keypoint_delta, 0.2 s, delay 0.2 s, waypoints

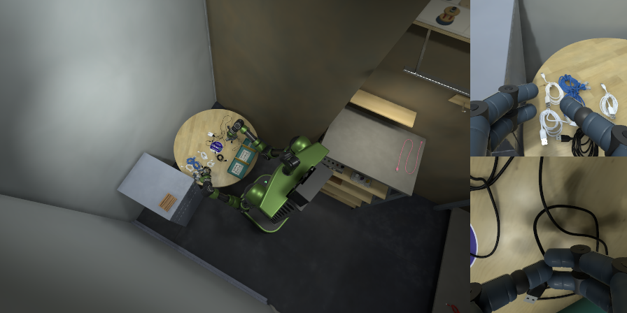R -10 1934 914, 0 100 0, 87 0 49, 0, tips 0 -5 128, 12 5 130, -12 5 130. L -285 1770 540, -66 53 53, 62 0 78, 22, tips 0 20 145, 12 -19 146, -12 -19 146. Base. Camera 1984, 1 93 36, 100 -1 0

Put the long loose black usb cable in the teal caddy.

R499500500t500503499i500499499m500499499 L500500500496499496502499503t500500500i500500500m500501500 B500500500
